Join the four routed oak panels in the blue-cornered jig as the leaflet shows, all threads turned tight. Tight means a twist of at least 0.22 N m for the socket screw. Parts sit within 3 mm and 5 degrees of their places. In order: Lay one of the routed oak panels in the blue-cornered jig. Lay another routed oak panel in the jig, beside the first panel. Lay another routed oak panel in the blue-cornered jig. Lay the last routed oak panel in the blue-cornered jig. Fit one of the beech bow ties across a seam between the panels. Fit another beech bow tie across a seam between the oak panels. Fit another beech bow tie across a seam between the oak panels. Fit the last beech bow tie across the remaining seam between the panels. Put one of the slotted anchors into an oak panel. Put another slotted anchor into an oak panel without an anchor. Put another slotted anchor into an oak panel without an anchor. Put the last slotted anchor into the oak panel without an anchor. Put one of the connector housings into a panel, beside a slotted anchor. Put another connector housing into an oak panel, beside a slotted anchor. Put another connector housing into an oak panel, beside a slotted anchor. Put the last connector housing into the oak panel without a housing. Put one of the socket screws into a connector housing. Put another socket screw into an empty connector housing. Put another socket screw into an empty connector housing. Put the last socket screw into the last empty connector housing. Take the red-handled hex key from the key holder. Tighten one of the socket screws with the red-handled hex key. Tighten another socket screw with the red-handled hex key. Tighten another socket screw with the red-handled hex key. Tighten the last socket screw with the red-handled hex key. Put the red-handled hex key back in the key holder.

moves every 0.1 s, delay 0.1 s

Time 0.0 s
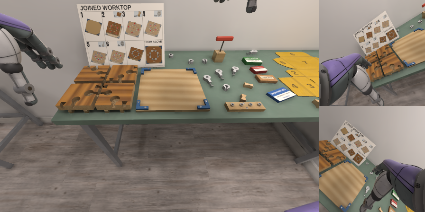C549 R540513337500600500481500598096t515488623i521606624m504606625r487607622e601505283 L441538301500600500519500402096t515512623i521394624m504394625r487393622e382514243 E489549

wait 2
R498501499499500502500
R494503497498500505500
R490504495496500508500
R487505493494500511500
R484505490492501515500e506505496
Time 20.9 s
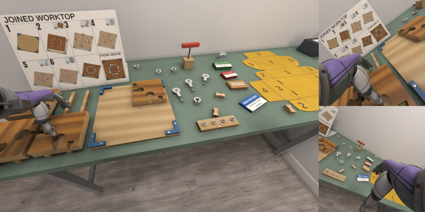C549 R594525291500600500498500600096t515488623i521606624m504606625r487607622e624522215 L422579306500600500517500401092t515507624i524400625m506400625r490460566e375532224 E489549

L501508499
L501511499
L500512499
L500511500
L500508500
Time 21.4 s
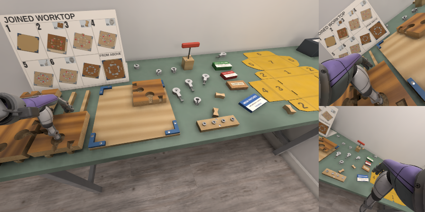C549 R594525291500600500498500600096t515488623i521606624m504606625r487607622e624522215 L422584306500600500517500401092t515507624i524400625m506400625r490460566e375533224 E489549

L500505500500500501500
hold
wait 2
Lt500494500i500505500m500505500
hold
Lt500494500i500504500m500505500
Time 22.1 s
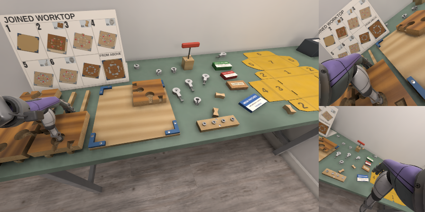C549 R594525291500600500498500600096t515488623i521606624m504606625r487607622e624522215 L422586306499600500517500401089t515505624i524401626m506401625r490460566e376534224 E489549

Lt500494500i500504500m500505500
Lt500494500i500504500m500505500
Lt500499500i500504500m500505500
Lt500490501r500500499
Lt501472499i499512501m500512499r500500497
Lt502455493i499520500m500519497
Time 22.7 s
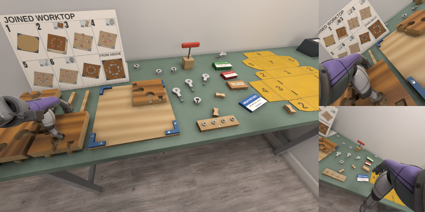C549 R594525291500600500498500600096t515488623i521606624m504606625r487607622e624522215 L422586306500600500517500401076t515499624i524408625m506408625r490460566e376534224 E489549

Lt503452491i498523500m499522497r500500497
Lt503453490i498524499m499524496r500500497
hold
Lr500500497
Lr500499497
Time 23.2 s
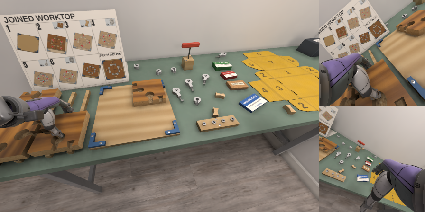C549 R594525291500600500498500600096t515488623i521606624m504606625r487607622e624522215 L422586306500600500517500401073t515496625i523408626m506408625r490460561e376534224 E489549

hold
Lr500499497
hold
Lt501476498i500513500m500513499r500500499
Lt500501500i500501500m500501500r500500502
Li500499500m500499500
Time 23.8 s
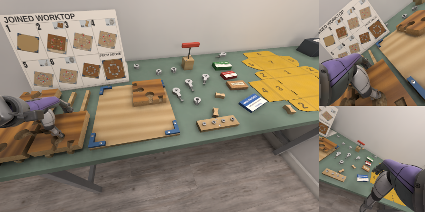C549 R594525291500600500498500600096t515488623i521606624m504606625r487607622e624522215 L422586306500600500517500401074t515496624i523408625m506408625r490458557e376534225 E489549

Lt500501500i500498500m500498500
Li500497500m500498500
Lt500501500i500497500m500497500
Lt500510499i500493500m500492500r500501503
Lt500511499i500495500m500492500r500501505
Lt500506500i500496500m500495500r500501505
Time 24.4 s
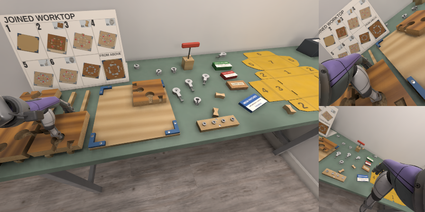C549 R594525291500600500498500600096t515488623i521606624m504606625r487607622e624522215 L422586306499600500517500401085t515502624i523402625m506402625r490459559e376534224 E489549

Li500499500m500501500r500500504
Lt500498501i500502500
hold
L500497500t500499500r500500501
L500491500
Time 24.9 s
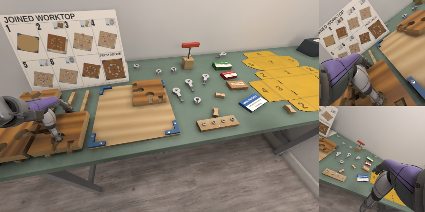C549 R594525291500600500498500600096t515488623i521606624m504606625r487607622e624522215 L422586306499600500517500401093t515508624i523400626m506399625r490459565e376534224 E489549

L500486500
L500485500
L500488500
hold
hold
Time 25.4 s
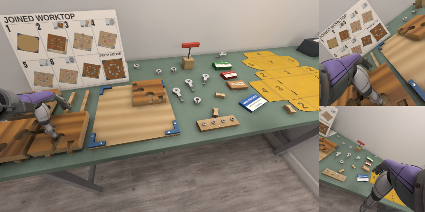C549 R594525291500600500498500600096t515488623i521606624m504606625r487607622e624522215 L422580306499600500517500401092t515507624i523400625m506399625r490460566e375533224 E489549

hold
hold
hold
L500504501
L500508501
L500510500
